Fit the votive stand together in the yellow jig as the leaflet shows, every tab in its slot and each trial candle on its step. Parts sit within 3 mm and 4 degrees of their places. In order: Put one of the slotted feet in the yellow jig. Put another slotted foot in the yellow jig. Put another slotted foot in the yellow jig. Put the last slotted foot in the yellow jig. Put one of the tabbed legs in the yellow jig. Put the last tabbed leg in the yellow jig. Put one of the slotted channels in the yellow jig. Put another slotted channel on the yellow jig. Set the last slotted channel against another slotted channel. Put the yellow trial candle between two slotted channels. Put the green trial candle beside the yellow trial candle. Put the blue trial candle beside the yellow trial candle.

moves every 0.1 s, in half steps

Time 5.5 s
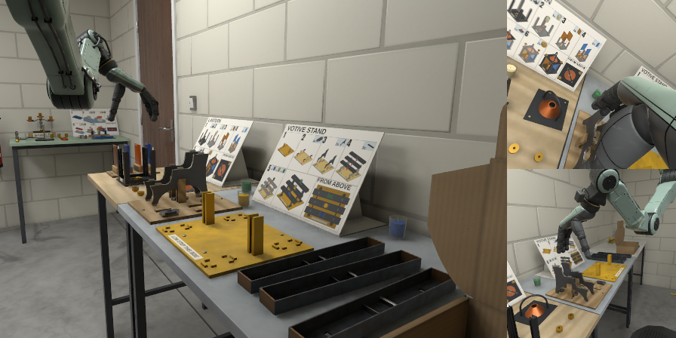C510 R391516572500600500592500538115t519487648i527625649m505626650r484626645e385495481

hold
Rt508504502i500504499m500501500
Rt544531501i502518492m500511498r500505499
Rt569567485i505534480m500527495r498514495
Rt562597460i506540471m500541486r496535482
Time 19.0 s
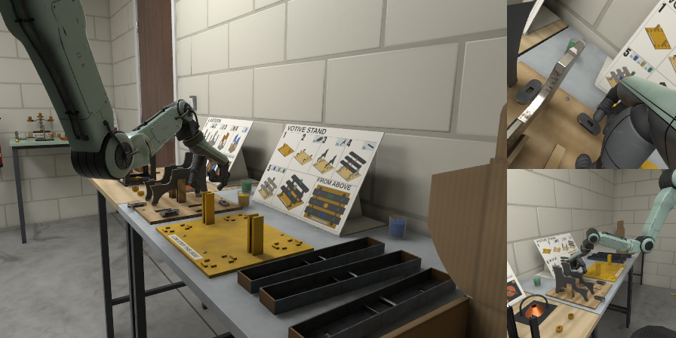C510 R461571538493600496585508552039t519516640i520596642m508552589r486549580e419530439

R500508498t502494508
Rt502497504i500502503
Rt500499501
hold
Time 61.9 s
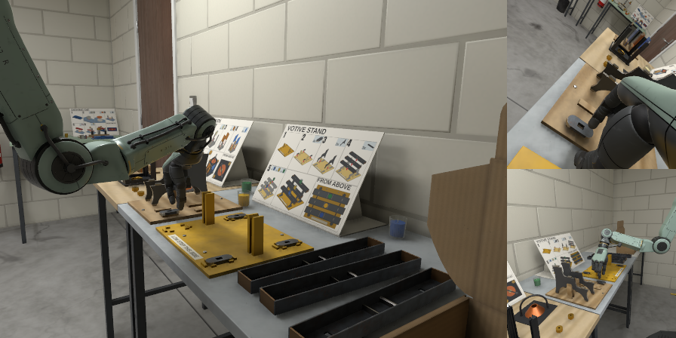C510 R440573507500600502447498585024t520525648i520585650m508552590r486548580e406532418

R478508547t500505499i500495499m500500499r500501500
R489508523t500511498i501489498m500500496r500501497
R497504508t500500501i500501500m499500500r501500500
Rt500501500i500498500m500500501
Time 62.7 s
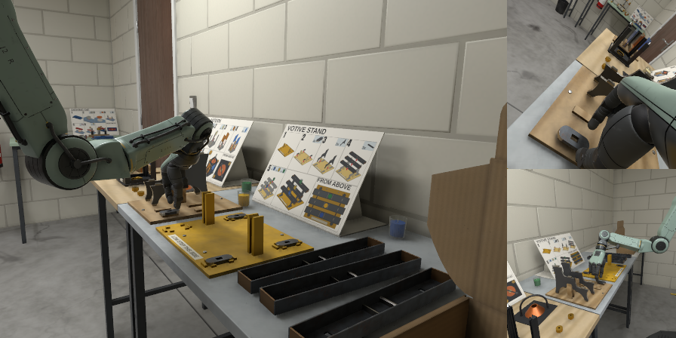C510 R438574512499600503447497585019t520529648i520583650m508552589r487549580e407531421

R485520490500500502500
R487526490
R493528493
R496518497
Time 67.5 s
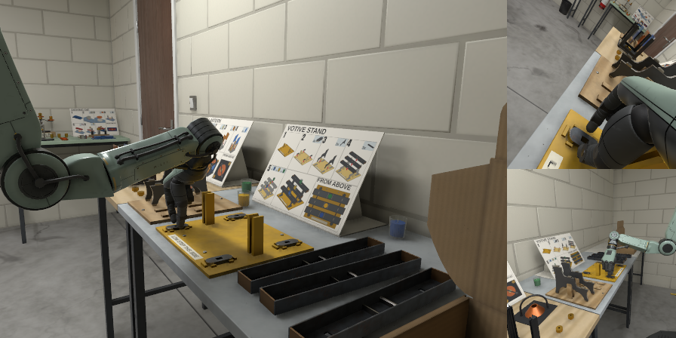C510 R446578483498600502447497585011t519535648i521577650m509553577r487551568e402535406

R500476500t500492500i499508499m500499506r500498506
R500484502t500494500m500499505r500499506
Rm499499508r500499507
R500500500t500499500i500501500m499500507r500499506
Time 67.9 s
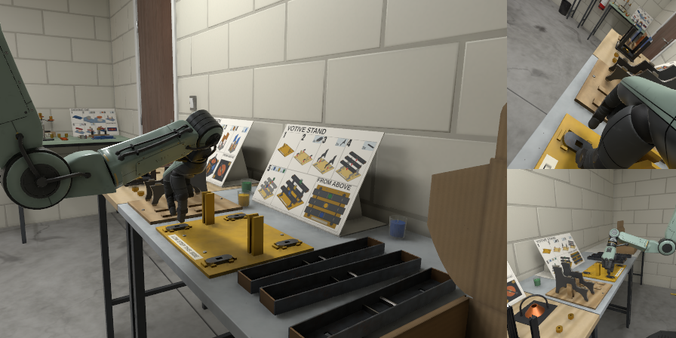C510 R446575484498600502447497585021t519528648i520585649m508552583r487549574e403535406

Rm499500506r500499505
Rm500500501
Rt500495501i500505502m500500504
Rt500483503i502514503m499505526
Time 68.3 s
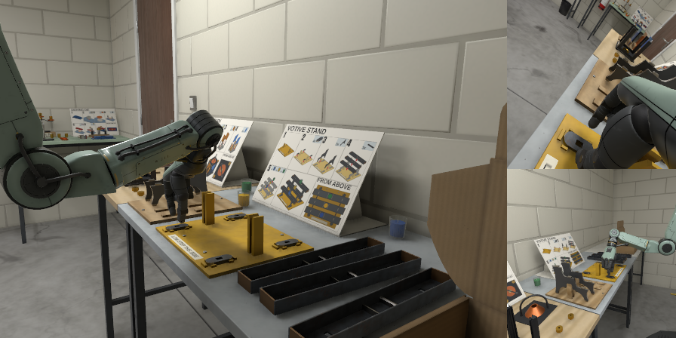C510 R446575484498600502447497585022t519527648i520587650m508552588r487548579e403535406

Rt500471501i505527501m498530552
Rt501468499i507532498m499560556
Rt501474497i507525497m501568535
Ri506513497m502541510
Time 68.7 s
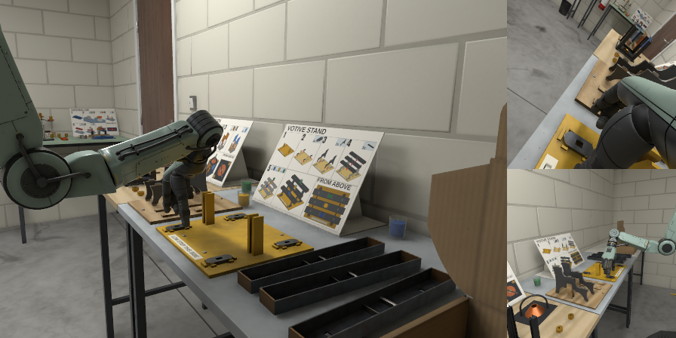C510 R446575484498600502447497585101t520493649i527621650m506605650r487548579e403535406

Ri504504499m502521500
hold
Rt500502501i501501500m500499500
R499490506t500509501i500496500m500492499
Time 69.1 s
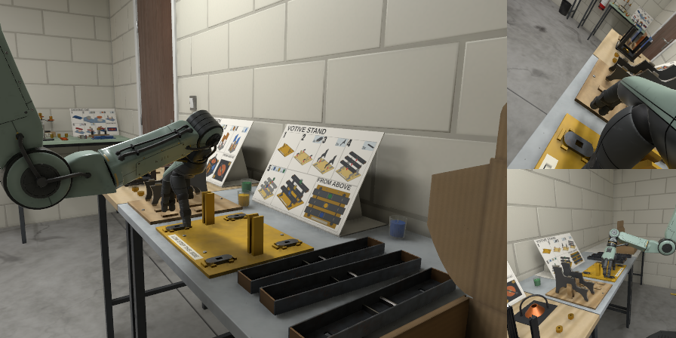C510 R446575484498600502447497585115t520487647i531625649m508624650r487548579e403535406

R496476518t500513502i500492501m500489500
R492464533503500496500t500513500i500490500m500489500
R487454551507500491500t499511500i500490500m500489501
R482448562512500483500t499510500i500490500m500489500
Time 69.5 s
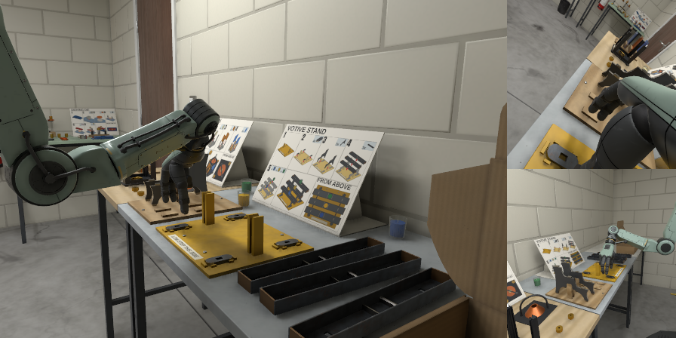C510 R445567491501600505447497585089t520503649i530612650m508610650r487548579e404534410

R479446568515500480500t500510500i500490500m500489500
R479446570517500478500t500511500i500489500m500489500
R481446570519500478500t500510500i500490500m500489500
R483448570519500478500t500510500i500490500m500489500
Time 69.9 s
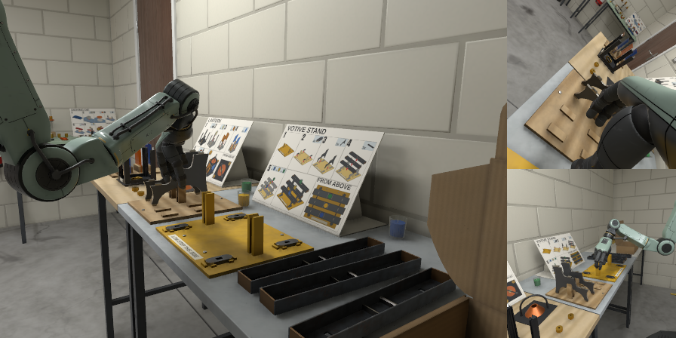C510 R441555507518597516446496584063t519515649i530599650m508596650r487548579e402534414

R485448571517500480500t500509500i500490500m500489500
R488448573512500483500t500509500i500489500m500489500
R492446574510500487500t500509500i500489500m500489500
R498446574t500510500i500489500m500495500
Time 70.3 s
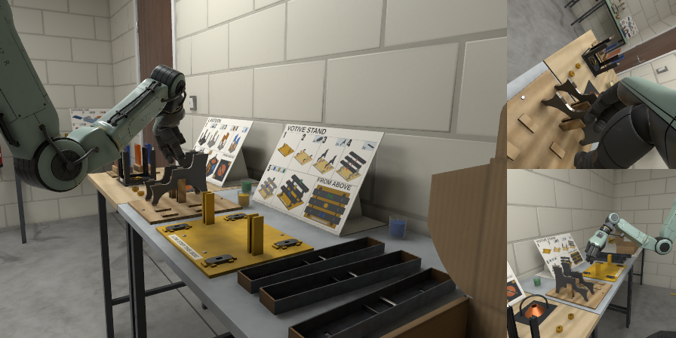C510 R439543524531592525446495584039t519526649i530586650m508582650r487548579e402531422

R500448575502500498500t500509500i500494500m500496500
R504454573500500498500t500504500i500495500m500498500
R504466573t500500499
R505490567500500500500t500504499i500495499m500496499r500500499
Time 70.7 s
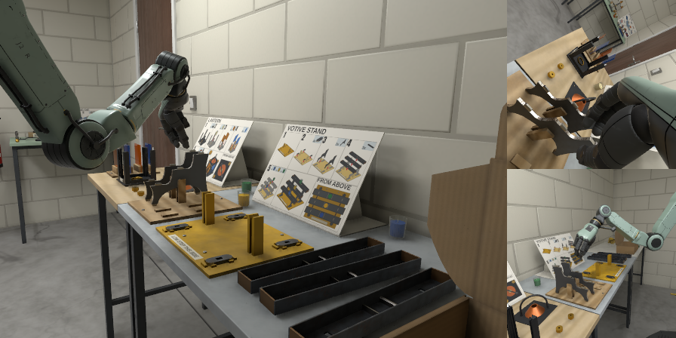C510 R440533541532591525446496584026t519533649i530579650m508578650r487548579e407523438

R505520557500500500500t500502500i500499500m500499500r500500501
R504546543
R503568525m500502500
R501566510m500501500
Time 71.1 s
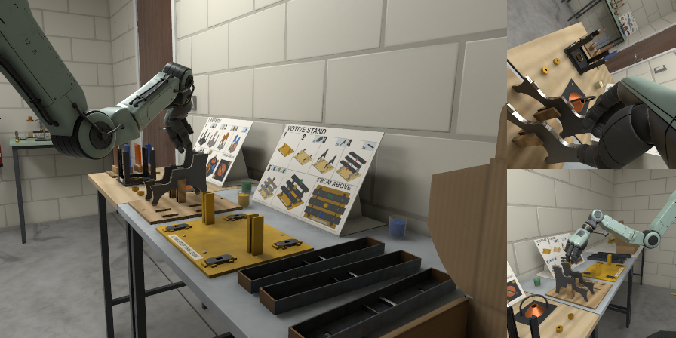C510 R441542551532592524446497584023t519535649i530577650m508577650r487548580e408520442

R500552502
R500530498500500498500
R500512498
hold
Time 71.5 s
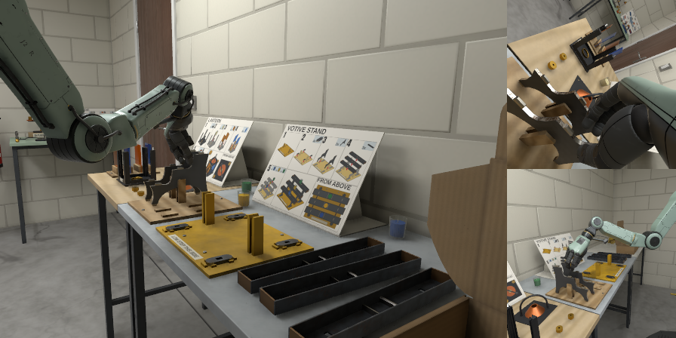C510 R441549551533591524446497584023t519535649i530577650m508578650r487548580e407522441

hold
hold
R498516498
R498534498
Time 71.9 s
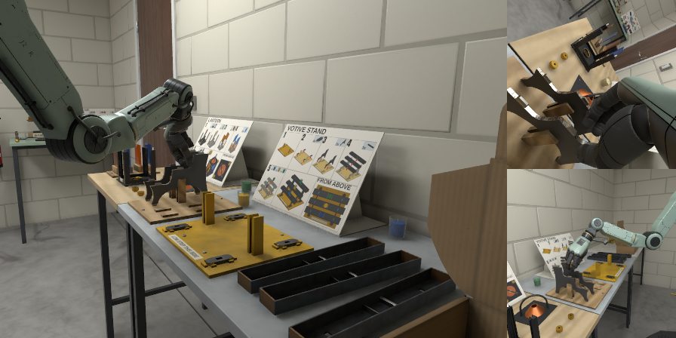C510 R441552551533591524446497584023t519535649i530577650m508578650r487548580e406522440

R498540500
R500534500
R500522500
hold
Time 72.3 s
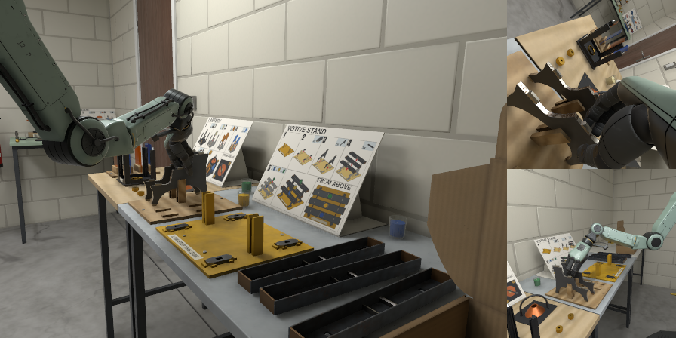C510 R441558551533591524446497584023t519535649i530577650m508578650r487548580e406523439

hold
hold
Rt500504500i500495500m500497500
Rt500505500i500494500m500495500
Rt500505500i500493500m500495500
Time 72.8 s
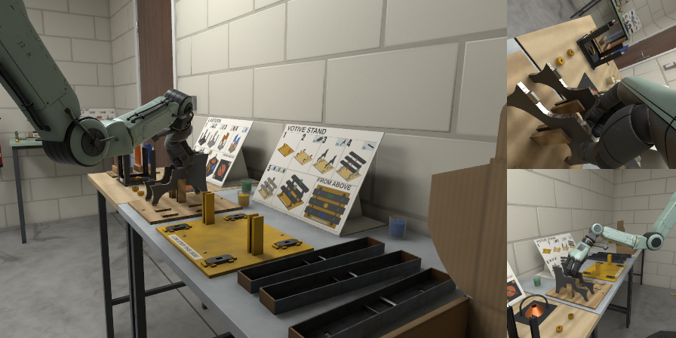C510 R440558551533591524446497584016t519538649i530573650m508574650r487548580e406523439

Rt500505500i500493500m500495500
Rt500505500i500493500m500495500
Rt500505500i500493499m500495500
Rt500505500i500498499m500495500
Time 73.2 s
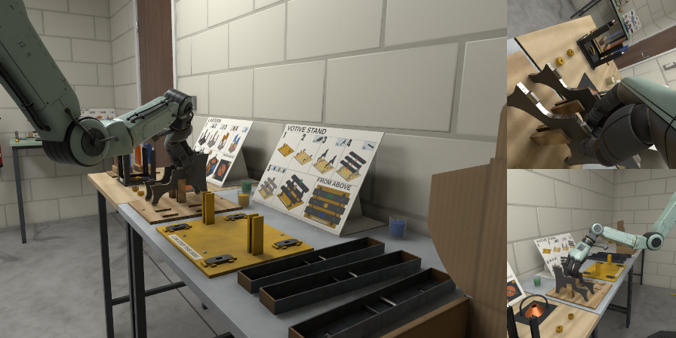C510 R440558551533591524446497584005t520543649i531567651m508568650r487548580e406523439

Rt500500499m500495500
R500500498t500502499i500497499m500499499
Rt501514495i498491497m500494497r500500498
Rt503528490i497485495m499489494r500500496
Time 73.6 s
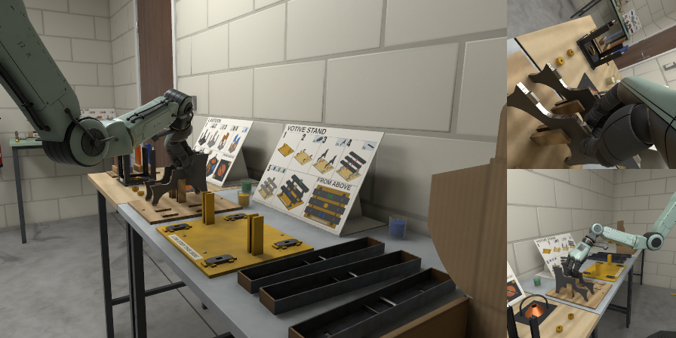C510 R440558551533591524446497584003t519544648i531566650m508567650r487548579e406523438

Rt504536484i496481492m499484491
R500490498r500500496
R500474500r500500497
R503456496r500500497
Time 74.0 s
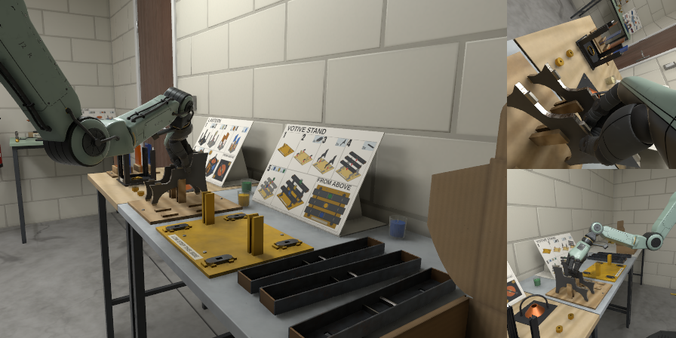C510 R441556551532592524446497584001t521546648i533566650m511566650r487548574e406523439

R505444491r500501497
R516444468
R534456438m496485492r500501497
R547474417
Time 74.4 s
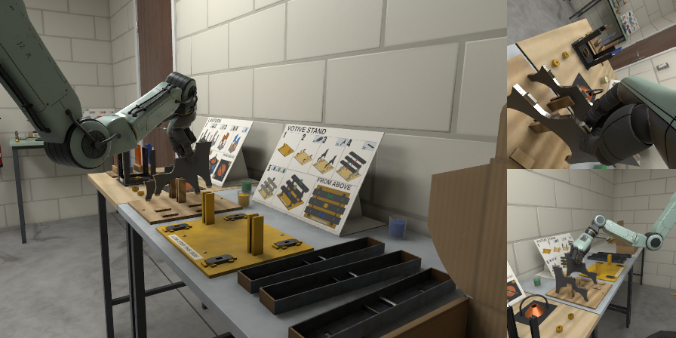C510 R446546542533591525446497584001t520546648i533566650m509567650r487549571e408524436

R552486408r500501497
R555490404
R555490404
R555490406t504534484r500502498
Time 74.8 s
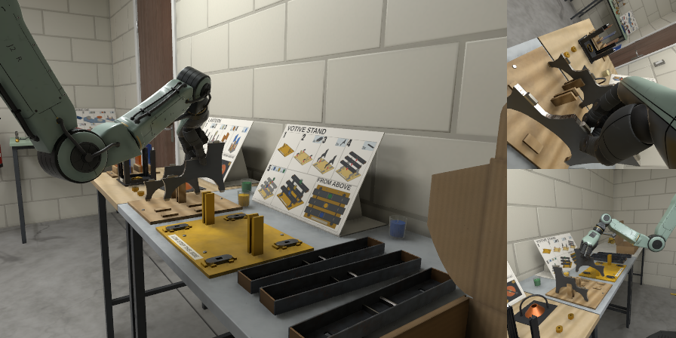C510 R458545521533591525446496584001t520546648i533565650m508567650r487550569e410528425

R555492406
R557494405
R557494405
R555492406
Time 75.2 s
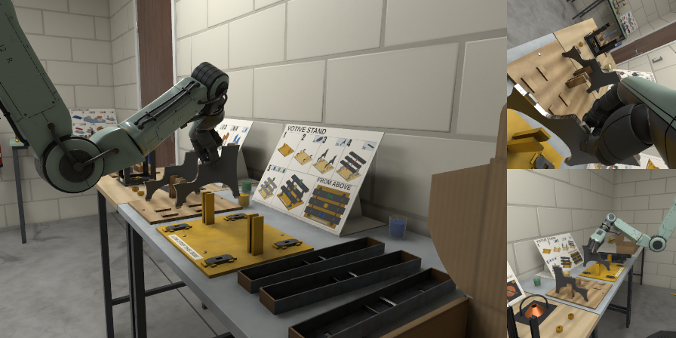C510 R471545500533591525446496584001t520546648i533565650m508567650r486552567e413530416

R555494406
R555494404i494481491
R557494405
R557492407
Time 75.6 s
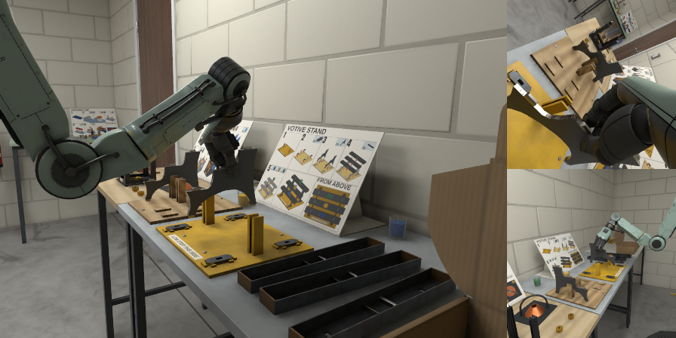C510 R483544479533591525446496584001t520545648i533565650m508567650r486552567e416531408

R557492407
R555494406
R555496406
R552500410
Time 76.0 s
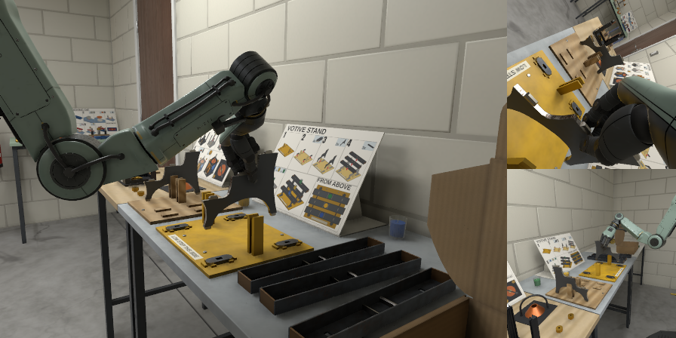C510 R495544459532591525446496584001t520545648i532565650m508567650r486552567e422530402

R547502419
R534504442
R518506468
R506502487
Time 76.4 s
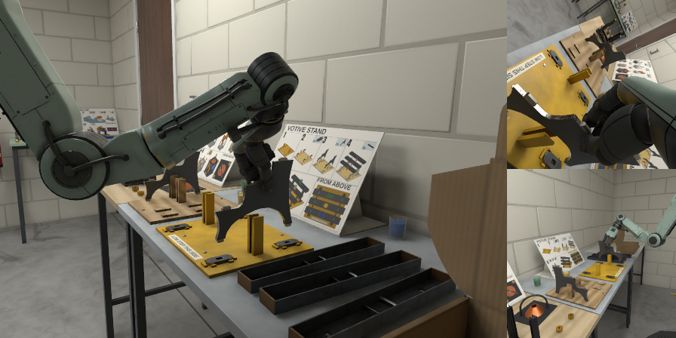C510 R502547448532591525446496584001t520545648i532565650m508567650r486552567e427528397

R501496496
hold
hold
hold
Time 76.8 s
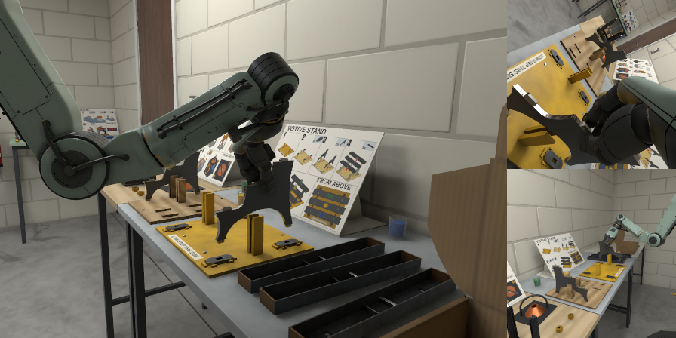C510 R502547448532591524446497584001t520545648i532565650m508567650r486552567e427528397

hold
hold
R496494499
hold
Rt505534485i494480491m499484491
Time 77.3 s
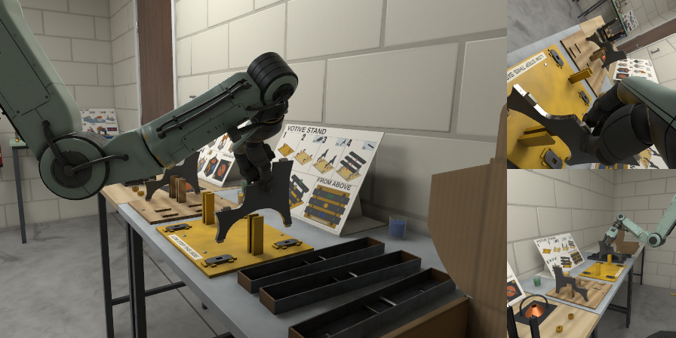C510 R502547448533591524446497584001t520545648i533565650m508567650r486552567e427528397

hold
hold
R498496500500502500500
R498498502502504502500
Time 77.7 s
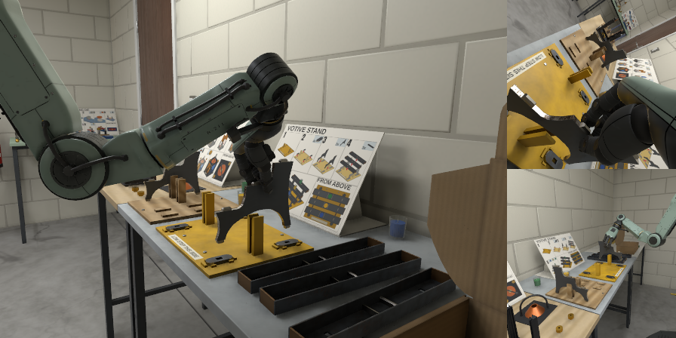C510 R502547448533591524447497585001t520545649i534564650m507567650r486552567e426528397

R498500502502504502500
R498502500502504500500
R498514500
R498526500500502500500
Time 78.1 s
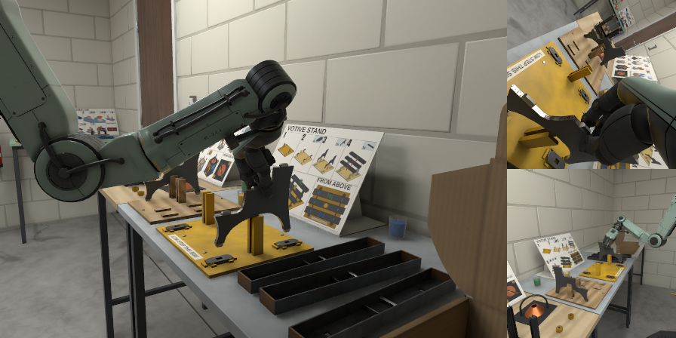C510 R502550448532591524449495586001t520545649i534564650m507567650r486552567e425529397

R498532500
R496530497t504535484i492480490
R498520498
R498514498
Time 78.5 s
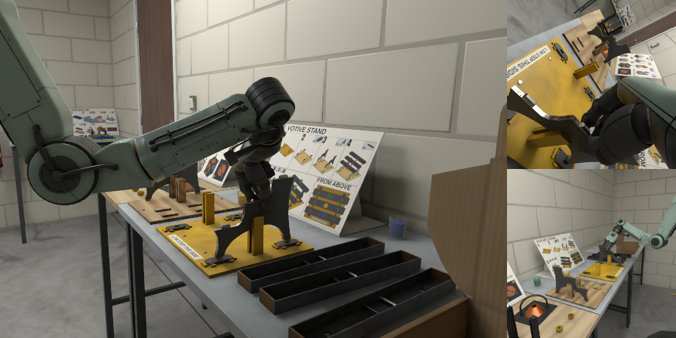C510 R502557448533591524449495586001t521545649i534564650m507566649r486552567e423530397

R498510500
hold
hold
R500494500
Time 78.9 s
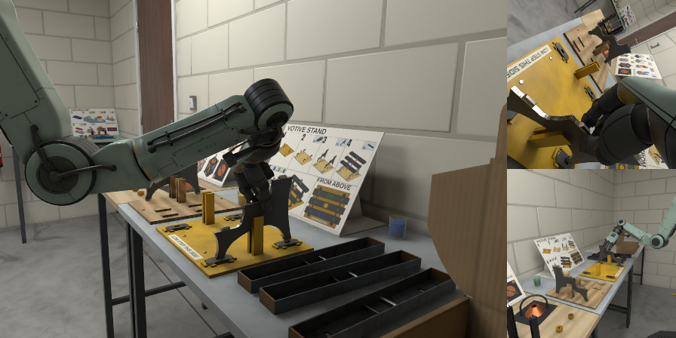C510 R502557448533591524449495586001t521545649i534564650m507566649r486552567e422530397

R500482500
R502476500i492479490m500485493
R498476500
R496482499
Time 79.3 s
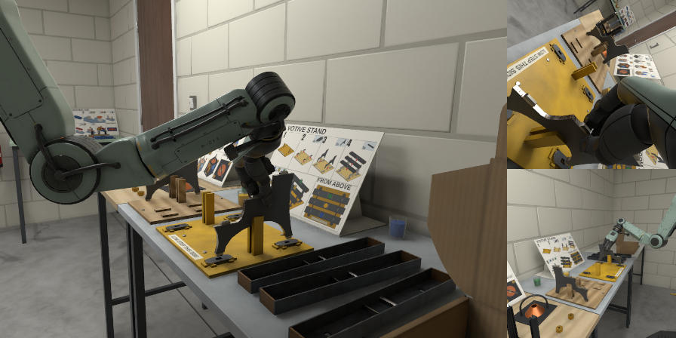C510 R502554448532591524449495586001t520545649i529565650m508566649r486552567e423530397

Ri496480491m499486492
hold
R500494500i499481492
Ri502483493m498487493
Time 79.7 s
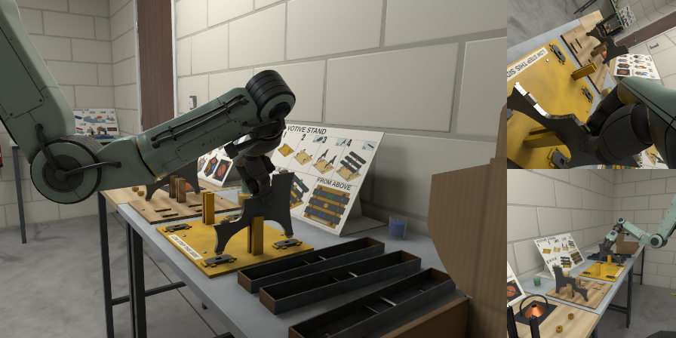C510 R502553448532592524449495586001t522545649i528565650m509566649r486552567e423530397

hold
Rt501535484i497481491
R498494498500498502500
hold
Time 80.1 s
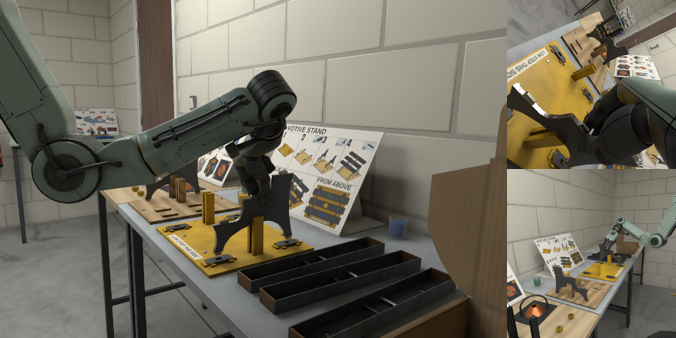C510 R502553448531592524448495585001t522544649i530564650m507566649r486552567e424529397

R500496498500498502500
R500498498497496504500
R498504498t499535483m500486492
R498510498
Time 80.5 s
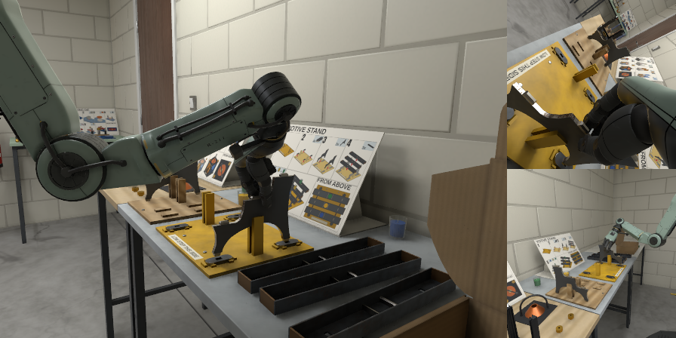C510 R502555448529593524447495585001t523544649i531564650m509566649r486552567e425529397

R498514498
R498514498t498535484m498488494
hold
R498512498
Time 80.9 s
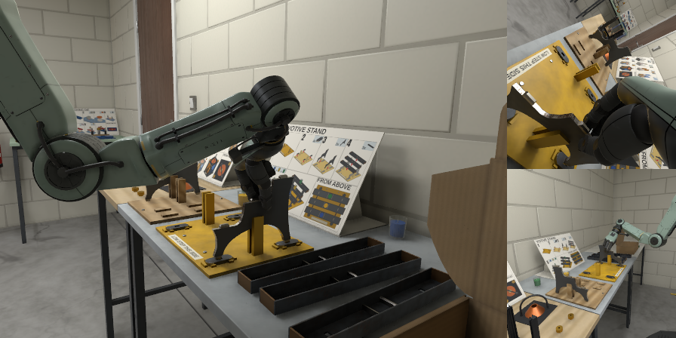C510 R502556448530592525447495585001t522544649i531564650m509565649r486552567e425529397

hold
hold
R498498498
R498486498
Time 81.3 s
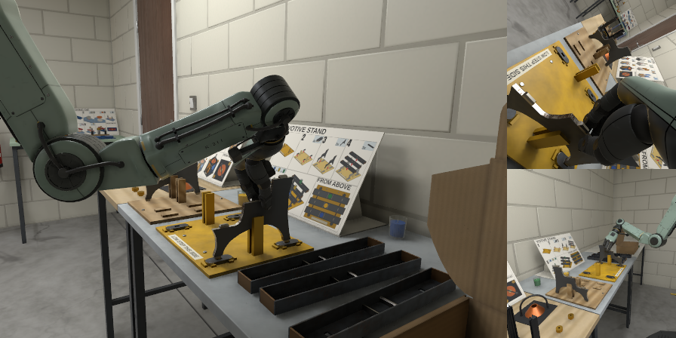C510 R502556448530592524447495585001t522544649i531565650m509566649r486552567e425529397

R500480500
R500476500
hold
R498490498t497535484i496482492
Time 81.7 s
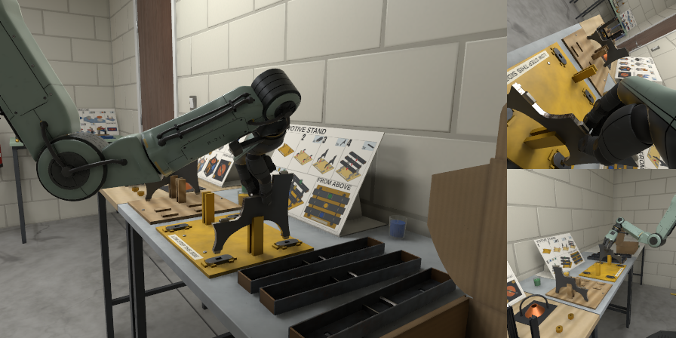C510 R502553448529592524447495585001t522544649i531564650m509566649r486552567e426529397

hold
hold
hold
R500494498500500498500
